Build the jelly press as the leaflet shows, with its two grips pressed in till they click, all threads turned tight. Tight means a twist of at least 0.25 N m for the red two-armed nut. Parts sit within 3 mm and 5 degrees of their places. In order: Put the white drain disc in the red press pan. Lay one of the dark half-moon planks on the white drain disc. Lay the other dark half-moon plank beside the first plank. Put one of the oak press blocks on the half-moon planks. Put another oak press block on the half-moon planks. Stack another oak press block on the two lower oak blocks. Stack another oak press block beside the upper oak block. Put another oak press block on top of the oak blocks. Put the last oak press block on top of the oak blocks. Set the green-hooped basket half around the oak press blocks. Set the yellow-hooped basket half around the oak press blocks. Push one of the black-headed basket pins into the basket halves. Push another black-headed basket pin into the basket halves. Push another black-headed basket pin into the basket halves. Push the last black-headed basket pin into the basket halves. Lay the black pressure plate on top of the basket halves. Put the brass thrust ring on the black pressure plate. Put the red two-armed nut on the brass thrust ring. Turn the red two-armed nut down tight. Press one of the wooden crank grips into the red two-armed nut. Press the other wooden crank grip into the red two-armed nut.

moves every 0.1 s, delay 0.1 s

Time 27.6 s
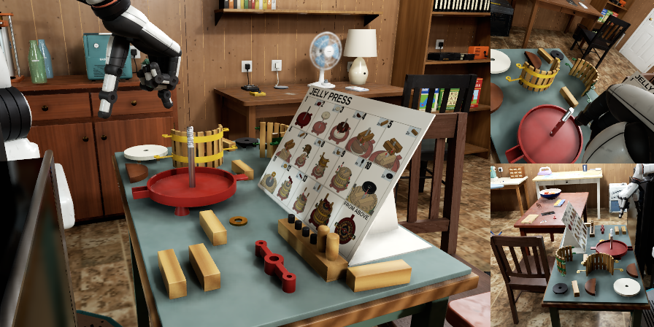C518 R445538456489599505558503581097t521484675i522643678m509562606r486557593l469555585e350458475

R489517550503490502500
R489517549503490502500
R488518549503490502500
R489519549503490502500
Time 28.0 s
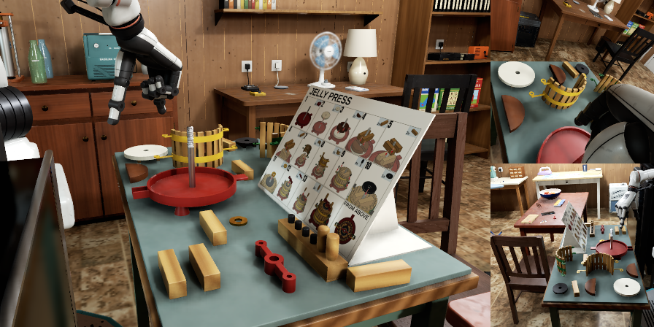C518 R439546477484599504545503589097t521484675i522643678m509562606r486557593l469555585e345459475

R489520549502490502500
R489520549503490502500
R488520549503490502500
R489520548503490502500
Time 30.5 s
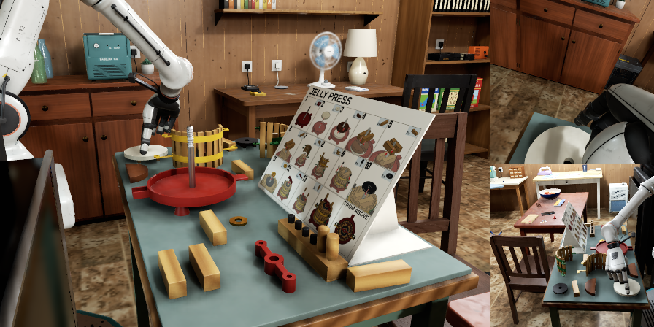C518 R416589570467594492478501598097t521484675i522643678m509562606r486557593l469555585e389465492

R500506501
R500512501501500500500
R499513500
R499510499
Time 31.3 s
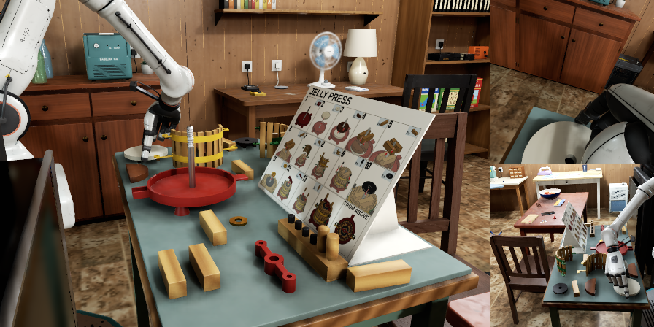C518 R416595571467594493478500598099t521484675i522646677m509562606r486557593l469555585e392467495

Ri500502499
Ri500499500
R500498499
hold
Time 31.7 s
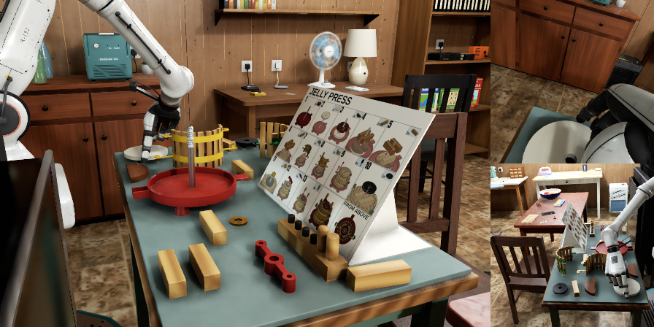C518 R416595571467594493478500598100t521484675i521649676m509562606r486557593l469555585e392467495

hold
hold
R499499499
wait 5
Rt500504501i500488502
Rt500505501
Ri500489501
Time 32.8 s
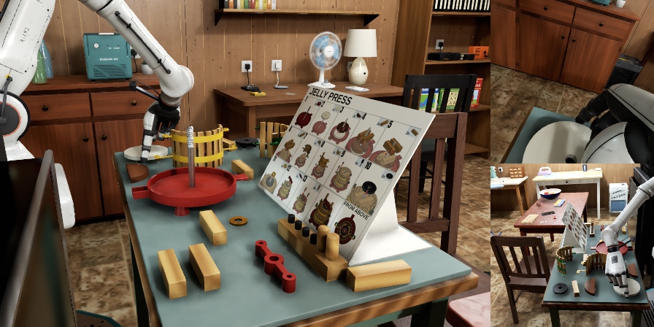C518 R416595571467594493478500598095t522486676i521643677m509562606r486557593l469555585e392467495

Rt500510503i500494502m500500499
Rt500518504i500487503m500500496r500501496l501501497
Rt501525505i501480504m500499495r500500496l501501496
Rt500525505i501478503m500500495r500500496
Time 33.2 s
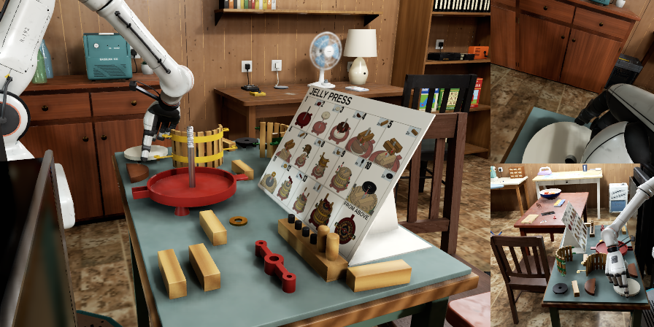C518 R416595571467594493478500598094t522486675i521641678m509562603r486558591l470556583e392466495

Rm500500495r499500496l501501496
Rt499523506m501500496r499500496
Rm501500496r500501496l501501497
Rm500500496r500501496l500501497
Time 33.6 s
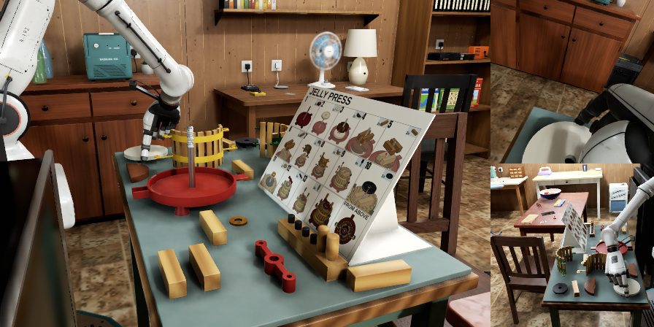C518 R416595571467594492478500598093t522487676i521640678m509562597r486557586l470557578e391466495

R500497499m500500496r500501496l500501497
R500489498m500500496r500501496l500501497
R500480497t501523504m500500496r500501497l500501497
R501470496
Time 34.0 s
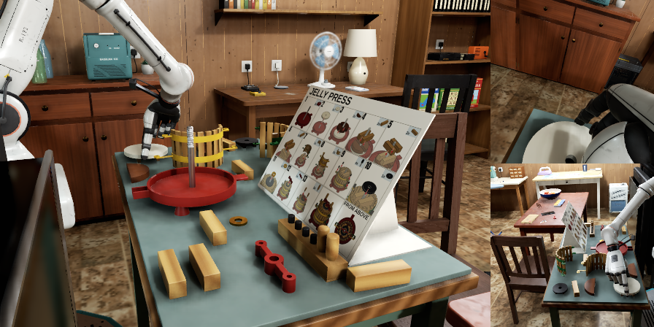C518 R416592571467594493478500598093t521487676i521641678m509562592r486559582l469559575e391466494

R504462492m500502498r499502498l500501498
R508457484500501500500
R512456477
R515458471
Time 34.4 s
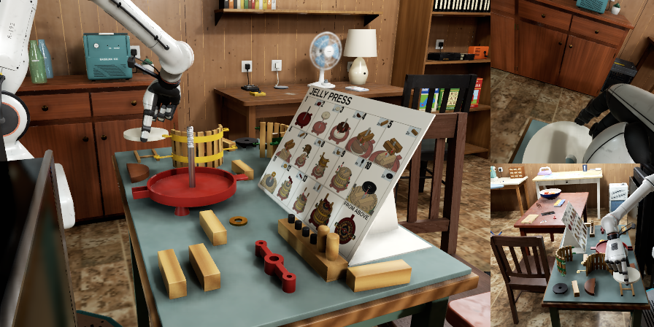C518 R419576566468594494479499598093t521487676i521641678m509564590r486560580l469560572e384462486

R518461467499501501500
R519465464
R520467462
R521469461499500501500
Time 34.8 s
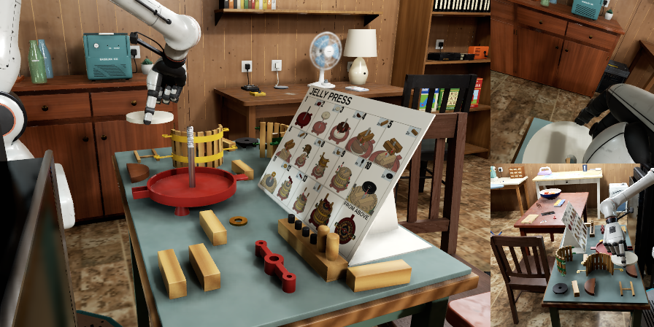C518 R427560552467594495481499598093t521487676i521641678m509564590r486560580l469560572e377459478

R522471460499501501500
R523474459498501501500
R524477457
R524482456498500500500
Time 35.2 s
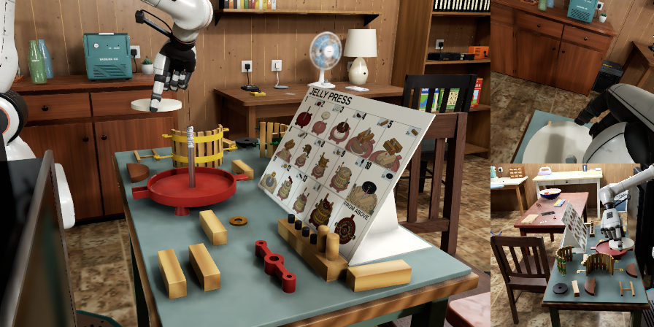C518 R436548535467594495483499599093t521487676i521641678m509564590r486560580l469560572e375458474

R525486455498501500500
R526490454
R526495453499501501500
R526500454
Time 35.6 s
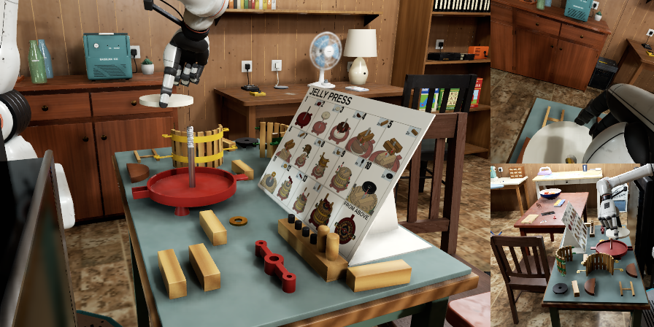C518 R447543515467594496485499599093t521487676i521641678m509564590r486560580l469560572e378459471

R525505454498501500500
R524509456
R522511460
R519511467499500500500
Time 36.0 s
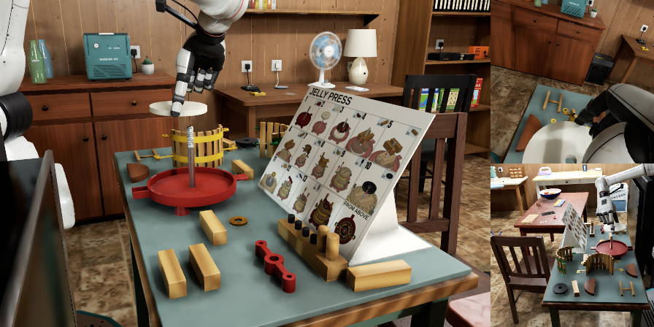C518 R458545496467594496487500599093t521487676i521641678m509564590r486560580l469560572e387461468

R514509475
R509506482499500500500t502523504i500478503m500500499r500501499
R505503489
hold
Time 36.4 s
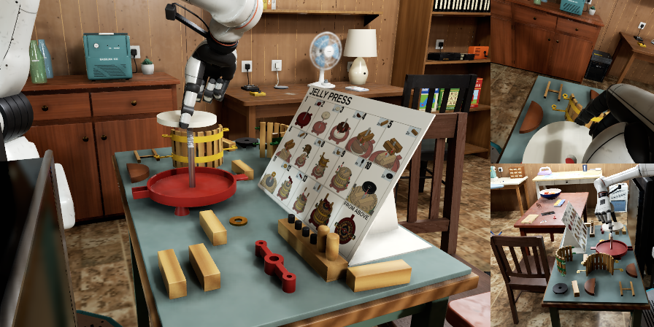C518 R464549486466594496488500599093t522488676i521641678m509564589r486561579l469560572e395464466

R500499499
hold
hold
hold
hold
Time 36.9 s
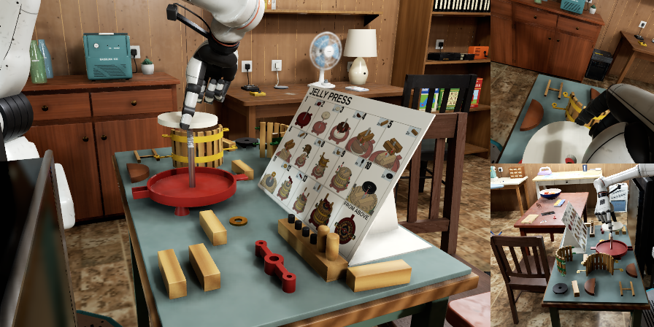C518 R464549485466594495487500599093t522488676i521641677m509564589r486561579l469560572e395464465

hold
R499500500
hold
R499499500
Rt500523504
hold
R499500500500500499500
R500502500500500498500
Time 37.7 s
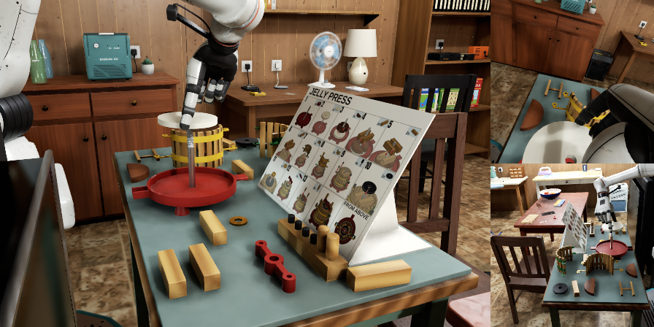C518 R464549485467594495487500599093t522488676i521641677m509564589r486561579l469560572e395464465

R500504500501500497500
R500504500501500497500
R500504500
R499504500
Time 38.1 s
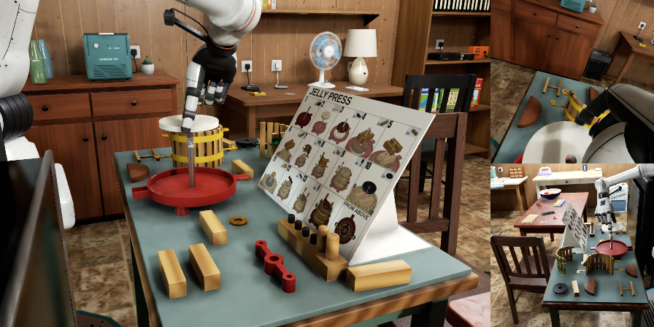C518 R465551485470595496487500599093t522488676i521641677m509564589r486561579l469560572e394463465

R499504500t499523504i501478503
R499504500
R499498500
hold
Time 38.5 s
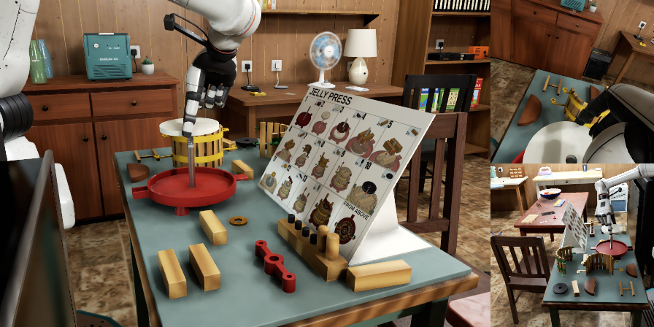C518 R465554485470595496487500599093t521488676i521641677m509564589r486561579l469560572e395464465

hold
hold
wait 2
R500496499
R500493499
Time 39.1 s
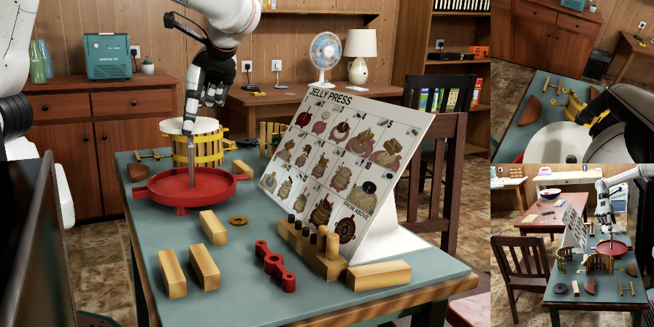C518 R465552485470595496487500599093t520488676i521641677m509564589r486561579l469560572e394463465

R499494500
hold
hold
hold
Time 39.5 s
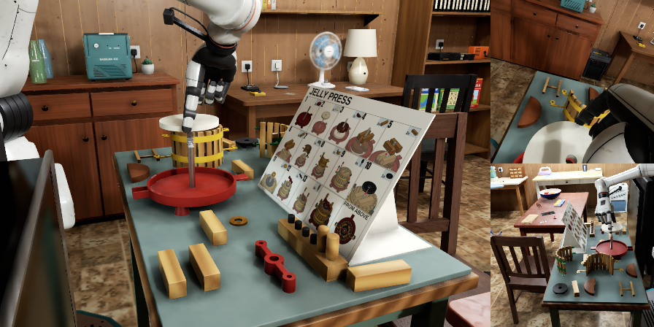C518 R465551485470595496487500599093t521488676i521641677m509564589r486561579l469560572e394463465

R499500500
R500502500t502523504
R500503500
R500503500
R499503500
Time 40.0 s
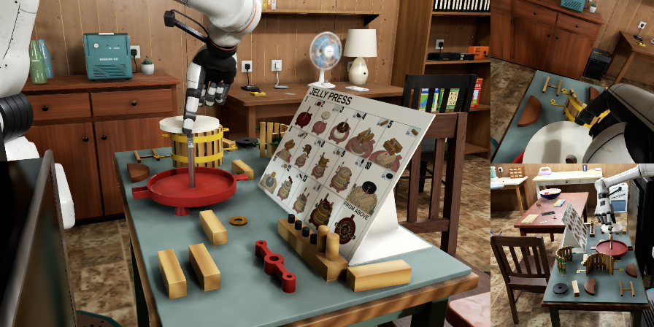C518 R465552485470595496487500599093t521488676i521641677m509564589r486561579l469560572e394464465

R499503500
R499502500
hold
hold
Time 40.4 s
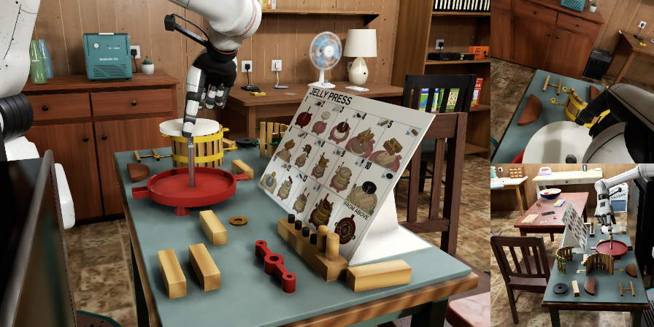C518 R465554485470595496487500599093t522488676i521641677m509564589r486561579l469560572e395464465

hold
hold
R499506499
R499514499
R499523500
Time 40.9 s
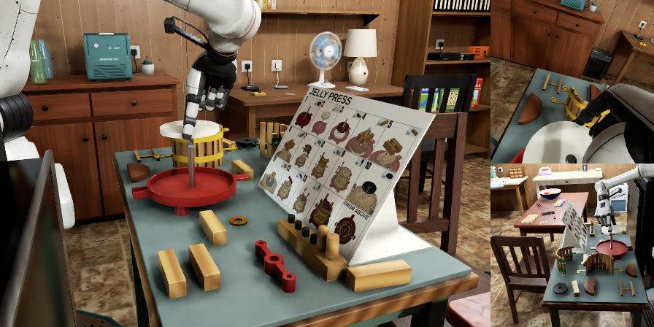C518 R465556485470595496487500599093t522488676i521641677m509564589r486561579l469560572e395464465

R499530500
R499539500
R499544499499500499500
R499544499
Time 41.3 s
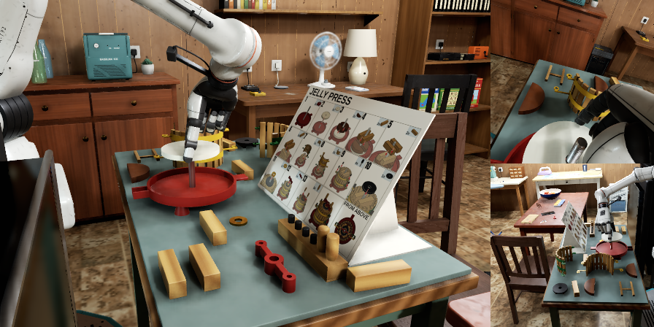C518 R465571485469595496487500599093t522488676i521641677m509564589r486561579l469560572e400466465

R499539500
R499531499
R499524499
R499515499
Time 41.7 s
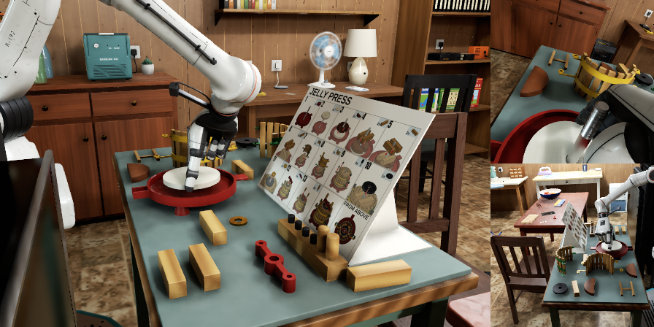C518 R465587485469595495487501599093t521488676i521642677m509564589r486561579l469560572e407470464

R499509499
hold
hold
R499500500t500516503i501483503
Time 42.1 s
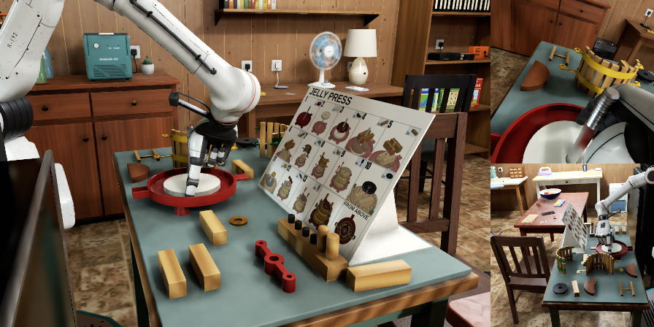C518 R465590485470595496487501599093t522488676i521642677m509564589r486561579l469560572e409471464

Rt500505501i500494501
R499499500t500499500i500501500
R499497500t500499500i500502500
R499493500t500499500i500502500
R499489500t500499499i500502500
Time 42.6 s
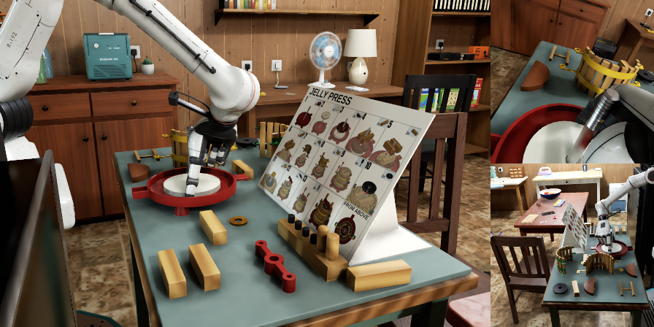C518 R465590485470595495487501599096t521486676i521644677m509564589r486561579l469560572e409471464

R500485500t500497499i500505499m500499503r500499502l500499502
R500483500i500505499m500499508l500500504
R499485500t500498500i500502500m500497511r500497509l500498505
R499489500m500498510r500498506l501497508
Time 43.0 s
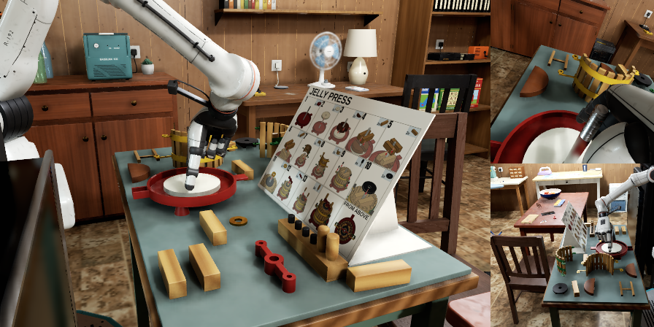C518 R465584485471595495487501599101t521483675i521649676m509563594r486560581l468559575e406469464

R499494500m500500508r500496506l501498505
Rr500498505l501500504
Rt500501500m500501503l501500502
Rr500500503l500500502
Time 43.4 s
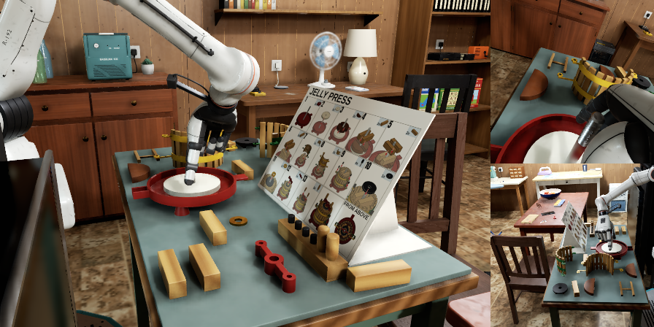C518 R465582485470595495487501599100t521483675i521648676m509562604r486556590l469557581e405468464

Rr500501502l500499502
Rr500501502
Rr500501502l501499501
Rm500500501l501499501
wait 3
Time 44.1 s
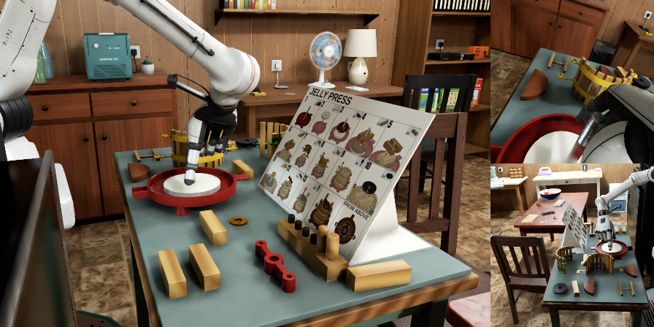C518 R465582485470595495487501599100t521484675i521648676m509562606r486557594l470555585e405468464

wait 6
R500492500
R500483500
R499473500
R498465501
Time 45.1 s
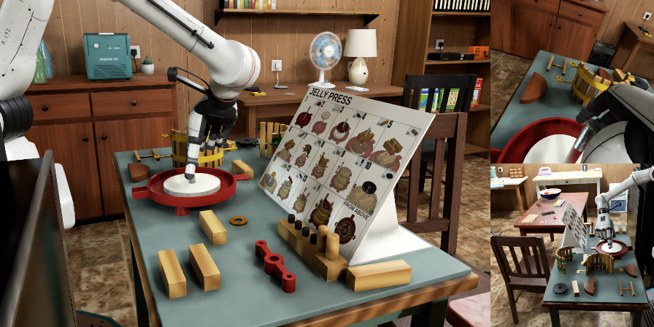C518 R465577485470595495487501599100t521484675i521648676m509562606r486557594l470555585e403468465

R498457506
R498453513
R498453523500499500500
R498456531500498500500
